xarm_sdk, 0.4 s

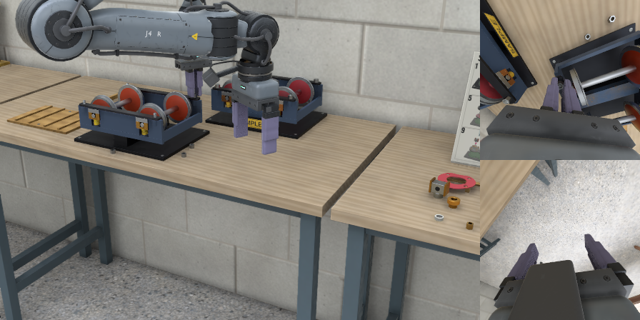R 160 -246 210, 0 0 -100, 0 -100 0, 94. L 327 342 130, 0 0 -100, -100 4 0, 12. Base. Camera -439 -1191 638, 47 79 -39, 86 -52 0
right.set_servo_cartesian([160.2, -246.1, 210.2, -179.9, -0.1, -0.2])
right.set_gripper_position(850)
left.set_servo_cartesian([327.4, 342.4, 130.3, -179.9, -0.2, -92.4])
left.set_gripper_position(109)
base.move(0.0, 0.0, 0.0)

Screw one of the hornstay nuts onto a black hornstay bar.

right.set_servo_cartesian([159.9, -246.5, 210.6, -180.0, -0.1, -0.2])
left.set_servo_cartesian([326.7, 341.9, 129.3, -180.2, -0.5, -108.6])
left.set_gripper_position(245)
